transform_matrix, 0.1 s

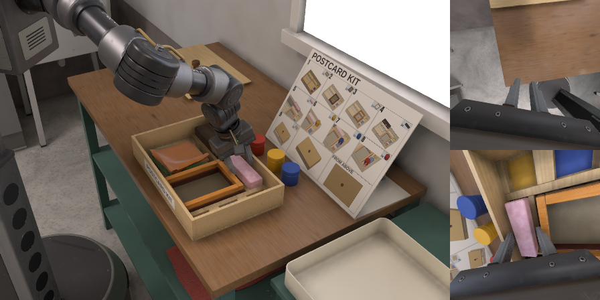R 108 -685 53, 21 -20 -96, -68 67 -29, 45. L 497 15 206, 11 -24 -97, -90 -43 0, 20. Base. Camera -880 -931 842, 78 23 -59, 28 -96 0
right matrix: -0.701 -0.682 0.210 0.108 -0.713 0.671 -0.203 -0.685 -0.002 -0.292 -0.956 0.053; gripper: 0.045
left matrix: 0.415 -0.903 0.108 0.497 -0.872 -0.429 -0.235 0.015 0.259 0.003 -0.966 0.206; gripper: 0.020
base: 0.000 0.000 0.000

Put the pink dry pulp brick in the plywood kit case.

right matrix: -0.701 -0.683 0.206 0.110 -0.714 0.670 -0.204 -0.686 0.001 -0.290 -0.957 0.080; gripper: 0.054
left matrix: 0.415 -0.903 0.108 0.497 -0.872 -0.429 -0.236 0.015 0.259 0.004 -0.966 0.206
